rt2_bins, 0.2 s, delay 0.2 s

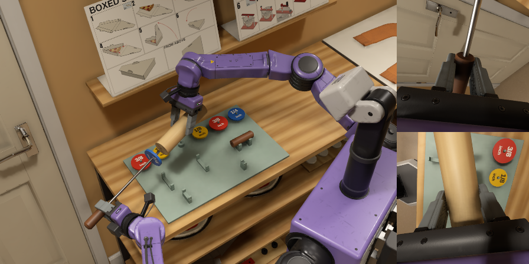R 627 -62 221, 1 31 -95, 100 -4 0, 51. L 644 293 174, 95 -8 -31, -31 -10 -94, 27. Base. Camera -110 776 1365, 43 -54 -73, -81 -59 -4

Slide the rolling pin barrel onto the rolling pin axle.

0 128 132 128 128 128 128 143 128 128 128 128 128 128 209 128 128 128
